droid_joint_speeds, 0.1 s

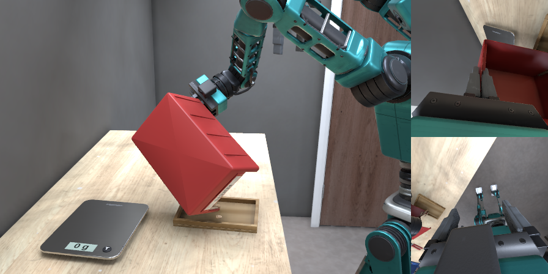R joints 127 -2 -95 67 -53 98 -109, 402 76 354, 0 0 -100, 0 -100 0, 94. L joints -32 135 11 121 -120 90 -5, 409 490 218, 20 87 -45, -84 -8 -54, 7. Torso joints 238. Camera -342 1033 482, 72 -61 -32, -65 -76 0

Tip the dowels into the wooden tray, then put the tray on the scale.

[-0.01, 0.00, 0.00, 0.01, 0.00, -0.01, 0.00, 0.00, -0.60, 0.20, 0.42, -0.09, -0.07, 0.54, 0.16, 1.00, 0.004]
